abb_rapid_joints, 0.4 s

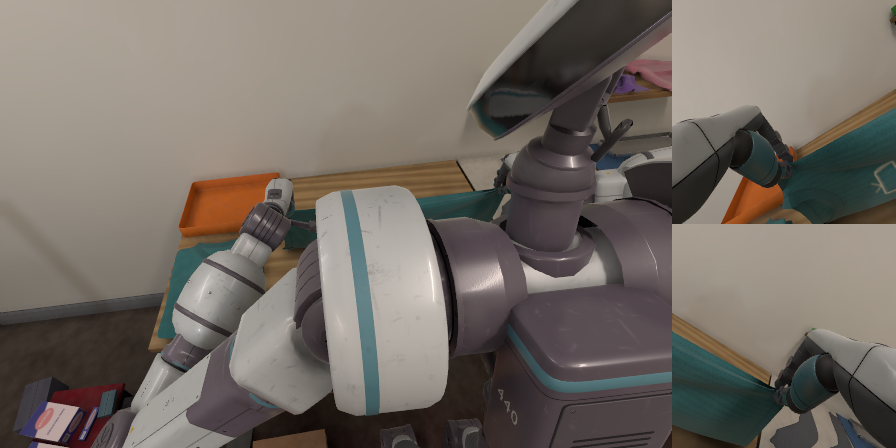R joints 102 78 -116 143 -8 -64 98, 558 -273 1016, 48 0 -88, 88 1 48, 0, tips 22 43 154, 30 63 155, 5 62 154. L joints 0 50 6 140 14 -55 41, 557 337 1014, 48 0 -87, -87 1 -48, 0, tips 22 -47 154, 30 -65 156, 4 -59 153. Torso joints 519. Base. Camera -175 224 1660, 71 -2 -71, -9 -99 -6
T_ROB_R: MoveAbsJ [101.5,78.0,-115.5,142.6,-7.5,-64.0,97.9], vmax, fine, tool0;
T_ROB_R: g_MoveTo 0.0;
T_ROB_R: Set_thumb [21.8,43.4,153.9];
T_ROB_R: Set_index [29.8,62.7,155.0];
T_ROB_R: Set_middle [5.5,62.0,154.1];
T_ROB_L: MoveAbsJ [0.0,49.6,5.9,139.9,13.8,-54.9,40.7], vmax, fine, tool0;
T_ROB_L: g_MoveTo 0.0;
T_ROB_L: Set_thumb [21.9,-46.9,153.6];
T_ROB_L: Set_index [30.2,-65.0,155.6];
T_ROB_L: Set_middle [3.8,-58.8,153.2];
Set_torso [518.8];
Set_base [0.0,0.0,0.0];

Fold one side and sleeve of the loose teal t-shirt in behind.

T_ROB_R: MoveAbsJ [95.1,78.8,-117.8,143.8,-17.3,-65.7,102.3], vmax, fine, tool0;
T_ROB_R: Set_thumb [26.7,85.4,134.5];
T_ROB_R: Set_index [28.1,34.9,141.0];
T_ROB_R: Set_middle [6.9,49.9,147.2];
T_ROB_L: MoveAbsJ [-9.0,45.7,8.5,140.9,9.1,-49.1,39.9], vmax, fine, tool0;
T_ROB_L: Set_thumb [26.8,-86.6,134.5];
T_ROB_L: Set_index [28.0,-35.9,141.4];
T_ROB_L: Set_middle [6.7,-48.2,147.0];
Set_base [0.0,0.1,0.0];
